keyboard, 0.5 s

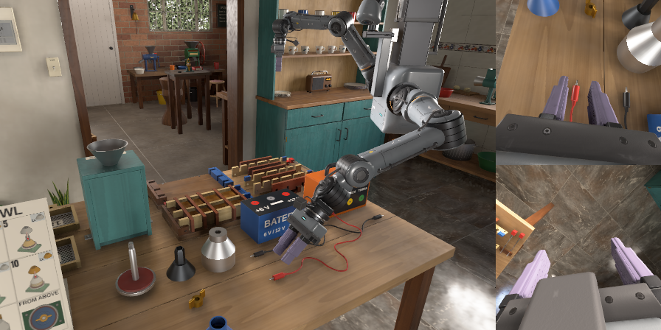R 170 223 1904, 0 100 0, 11 0 99, 94. L 101 560 737, -62 72 -30, -44 0 90, 32. Base. Camera 638, 1 38 92, 100 -1 0

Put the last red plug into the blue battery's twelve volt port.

L> a2 f17 s1
